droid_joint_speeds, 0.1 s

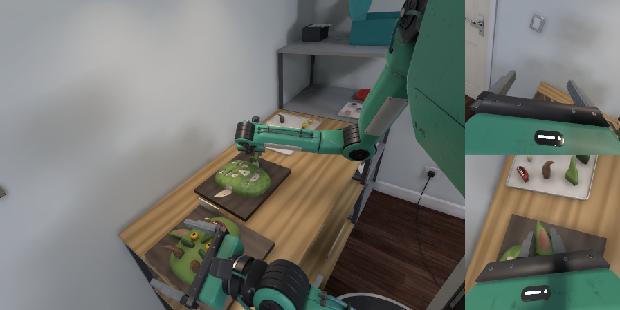R joints 6 19 3 90 -19 -98 -91, 490 -528 82, -6 -59 -80, -99 12 -1, 33. L joints -5 9 -22 118 -13 -25 -147, 576 93 285, 95 -30 -7, -27 -93 23, 110. Torso joints 855. Base. Camera 374 339 688, 20 -80 -57, -98 -16 -13

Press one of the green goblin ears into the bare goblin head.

[0.04, 0.00, -0.03, -0.12, -0.02, 0.04, 0.02, 1.00, 0.00, 0.00, 0.00, 0.00, 0.00, 0.00, 0.00, 0.00, 0.000, 0.000, 0.000, 0.00]
